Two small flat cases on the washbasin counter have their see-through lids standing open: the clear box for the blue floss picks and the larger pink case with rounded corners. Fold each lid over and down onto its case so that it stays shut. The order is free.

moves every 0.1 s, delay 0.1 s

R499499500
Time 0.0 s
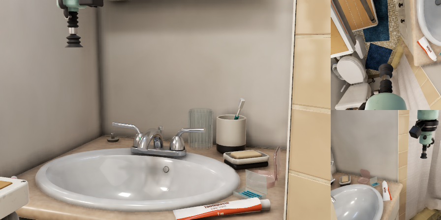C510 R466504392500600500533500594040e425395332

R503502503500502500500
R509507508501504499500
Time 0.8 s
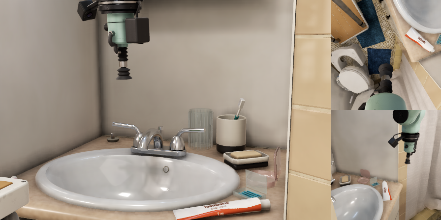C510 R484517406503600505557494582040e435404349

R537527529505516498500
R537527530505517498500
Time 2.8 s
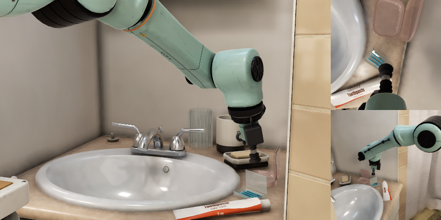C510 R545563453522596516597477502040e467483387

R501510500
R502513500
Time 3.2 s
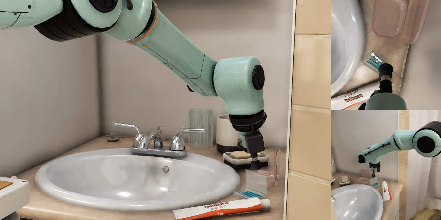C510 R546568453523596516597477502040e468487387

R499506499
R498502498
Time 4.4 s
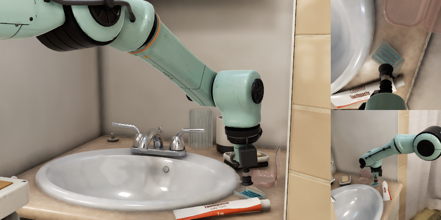C510 R540575449512599509599488503040e469491386

R495508496499500501500
R496507497499499501500
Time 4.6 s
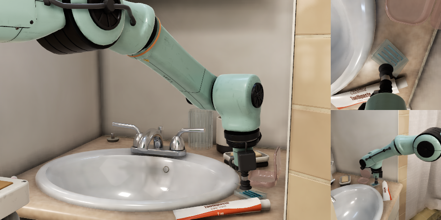C510 R539577448511599508599489503040e469492386

R498507498499500501500
R499505500
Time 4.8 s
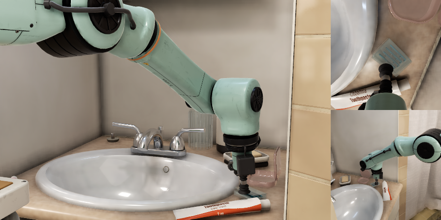C510 R538579448510599507599490504040e469493386

R499504500
R499502500
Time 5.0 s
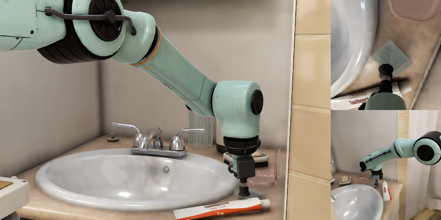C510 R538581448509599506599491503040e469495386

R499501499
hold
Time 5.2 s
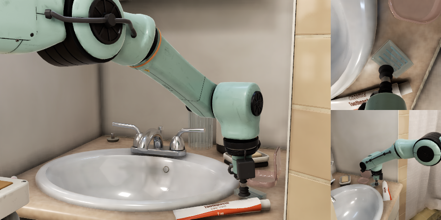C510 R538581448509599507599490503040e469496386

hold
R499498500
R499491499
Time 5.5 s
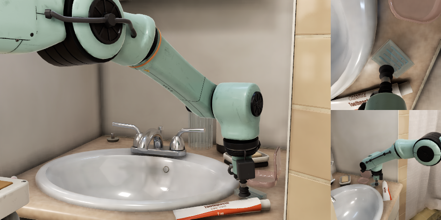C510 R538581448509599507599490503040e469496386

R499482499501500500500
R502472503506501498500
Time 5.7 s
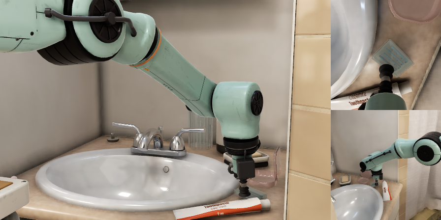C510 R538580448509599506600491503040e469495386

R507466507511503497500
R510463510514504496500
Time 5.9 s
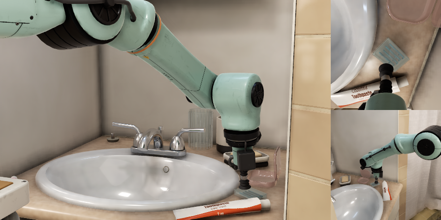C510 R539574448510599510599489502040e469488386

R511465511515504495500
R512470512515504495500
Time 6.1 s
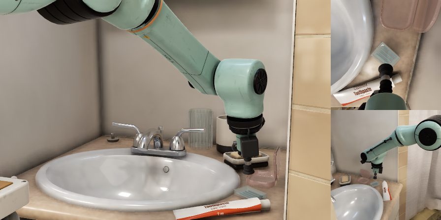C510 R541567450514597520599486498040e469480385

R513477513515504495500
R514484514516505495500
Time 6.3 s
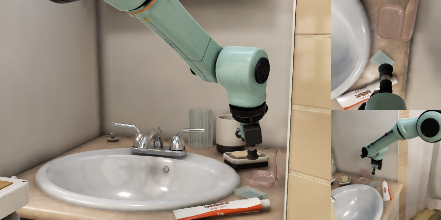C510 R544560453518593530598483493040e470475384

R515489515516505495500
R515494516516504495500
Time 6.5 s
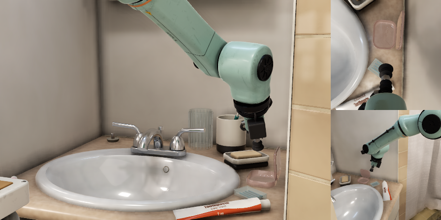C510 R547557457523588540597480487040e471473382

R515497516515504495500
R516498516515504495500
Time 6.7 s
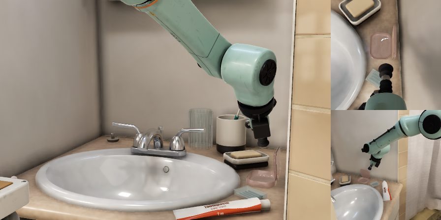C510 R551556460528582550596479482040e472474381

R515499516516504495500
R514498513514504496500
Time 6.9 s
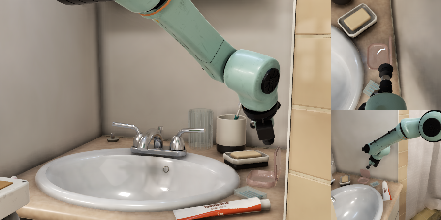C510 R555556464532575557595478476040e474478381

R510499510510503497500
R505499505506501498500
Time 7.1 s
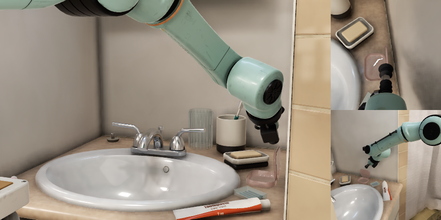C510 R558556467536568564593478471040e476482380

hold
hold
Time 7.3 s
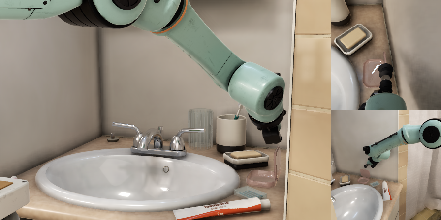C510 R560556469538564567592478469040e477484379

hold
R499498500
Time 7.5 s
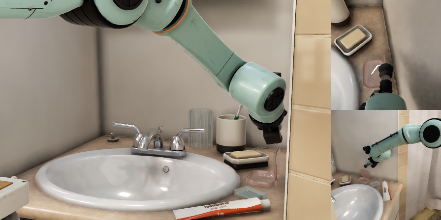C510 R560556468538564567592478469040e478484379

R499499500
R500503500
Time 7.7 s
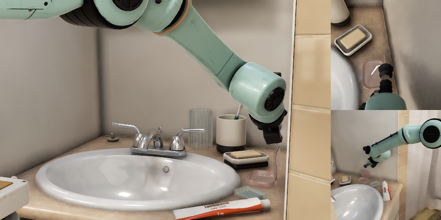C510 R560556469538564567592478469040e478484379

R501507501
R501508501
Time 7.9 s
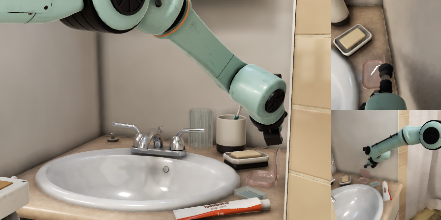C510 R560557469538564567592478469040e478486379

R501506501
R500504502
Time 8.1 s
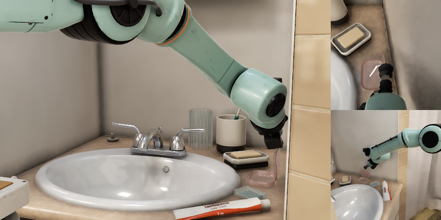C510 R561559469538564567592478469040e478489379

R499502503
R497501502
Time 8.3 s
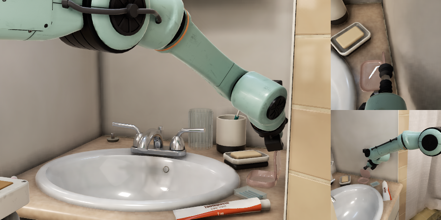C510 R561560470538564567592478469040e477492380

R494500502501500501500
R490500503502501503500
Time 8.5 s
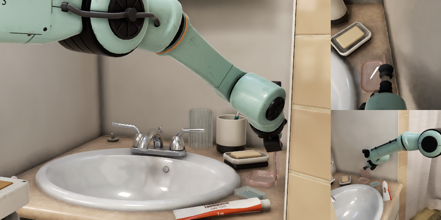C510 R560561470538564567592478469040e477493380

R487502504502501504500
R486504504501500504500
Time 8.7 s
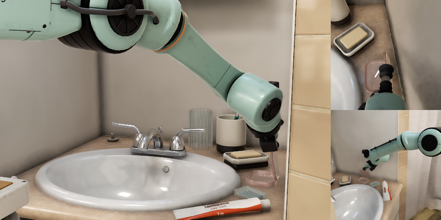C510 R558561471537564568593481468040e477492380

R487506504501499504500
R488506504502500504500
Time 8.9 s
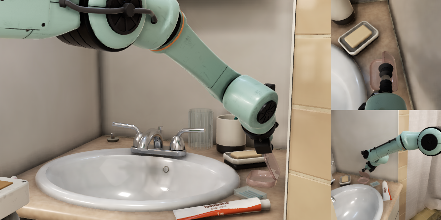C510 R555563472534564568593484468040e476491381

R488507503502500504500
R488508503501500503500
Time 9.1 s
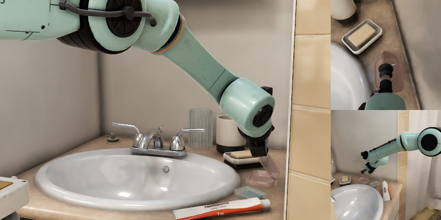C510 R553564473533564569594487468040e476492381

R490508502501500503500
R491509502501500503500
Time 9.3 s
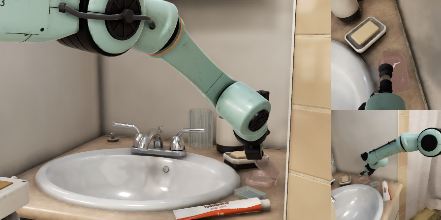C510 R551567474531565570594490468040e476492381

R492510502501500502500
R493511503501500502500
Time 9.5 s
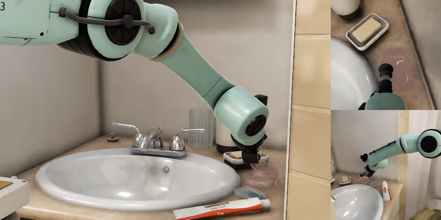C510 R549569475530565570594492467040e476493381

R494511502501500502500
R495511500
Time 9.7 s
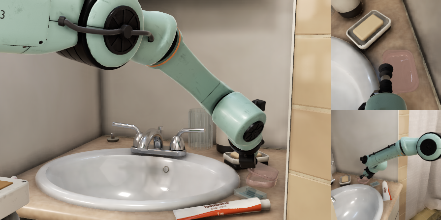C510 R548572475529565571594494467040e475496381

R497508500
R499506501
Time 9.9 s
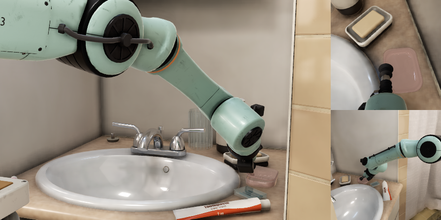C510 R547575476528565571594495467040e475498381

R499503503
hold
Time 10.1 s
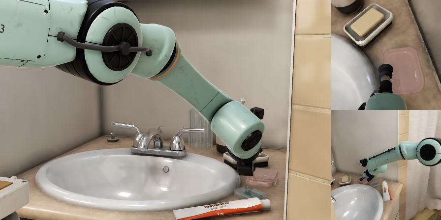C510 R547576476528565571594495467040e475501382

hold
hold
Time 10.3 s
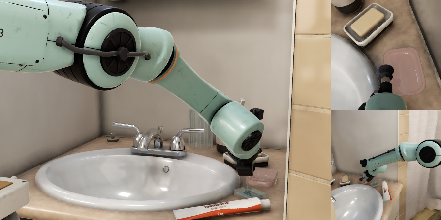C510 R547576477528565571594495467040e474503382

R498495494
R496489489
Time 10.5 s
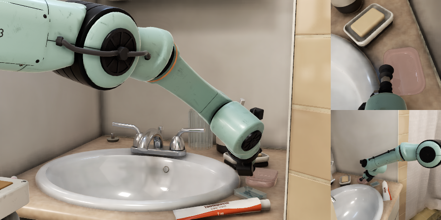C510 R547576476528565571594495467040e474503382

R493480487
R492471488
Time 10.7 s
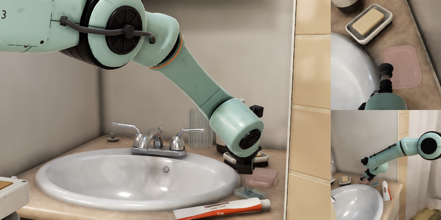C510 R546573474528565571594495467040e476496381

R492463492
R492459496
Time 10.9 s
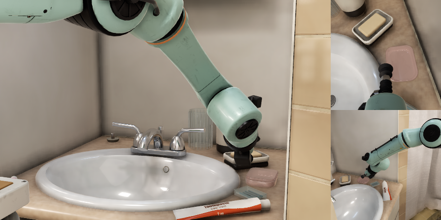C510 R544566472528564571594494467040e478485379

R493461498
R494467499
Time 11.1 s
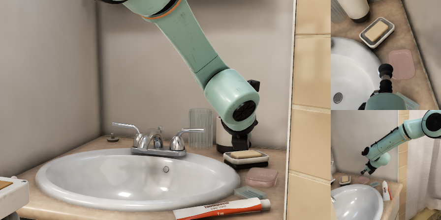C510 R543558471528564571594494467040e477476378

R496476499
R496484500
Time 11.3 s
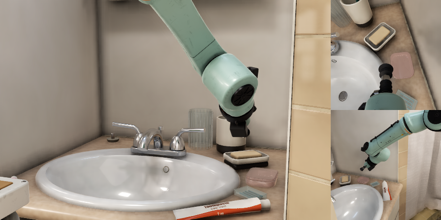C510 R542551471528564571594494467040e476470377

R497492500
hold
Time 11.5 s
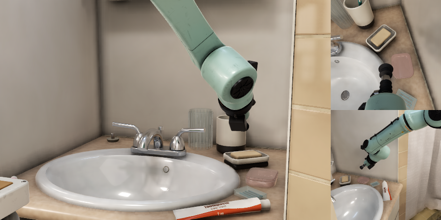C510 R541549471528565571594495467040e475467377

R499498499
R499498499
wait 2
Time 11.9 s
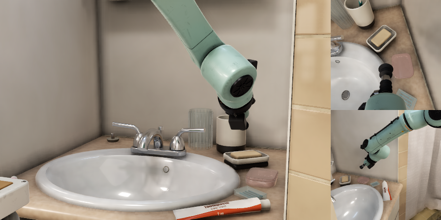C510 R542549471528565571594495467040e475467377

R498498499
R498497499
hold
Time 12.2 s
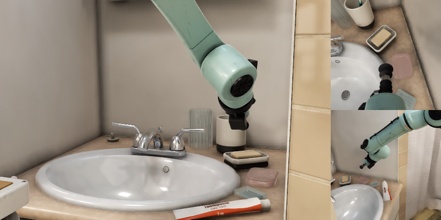C510 R541549471528565571594495467040e475466377

hold
hold
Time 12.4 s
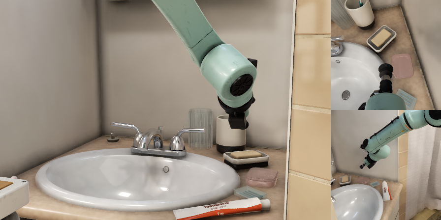C510 R541548471528565571594495467040e475466377

hold
hold
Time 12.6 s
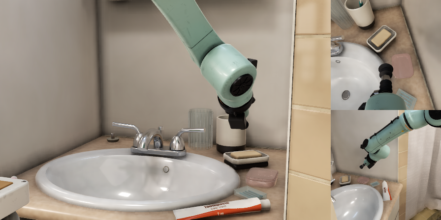C510 R541548471528565571594495467040e475466377

hold
hold
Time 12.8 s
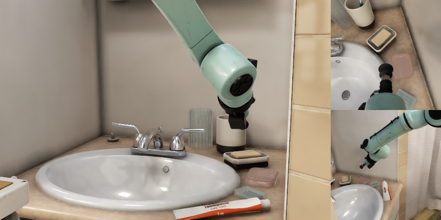C510 R541548471528565571594495467040e475466377

hold
hold
